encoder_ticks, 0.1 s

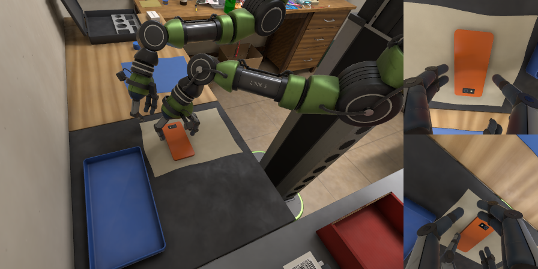R joints -5 9 80 31 -62 128, 567 -127 63, 0 0 -100, -65 -76 0, 23, tips 0 -21 145, 12 19 147, -12 19 147. L joints -39 7 79 -30 -59 -127, 480 -41 41, -1 0 -100, 100 8 -1, 80, tips 0 49 145, 12 -48 146, -12 -48 146. Torso joints 749. Base. Camera 585 368 558, -27 -57 -77, -95 30 11
1988,2154,2961,2395,1345,3506,23,0,-21,145,12,19,147,-12,19,147,1606,2130,2950,1702,1372,601,80,0,49,145,12,-48,146,-12,-48,146,749,0,0,2048

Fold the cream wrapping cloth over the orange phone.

1988,2154,2961,2395,1345,3506,24,0,-21,145,12,20,147,-12,20,147,1607,2132,2950,1700,1366,607,76,0,44,145,12,-44,146,-12,-44,146,749,0,0,2048
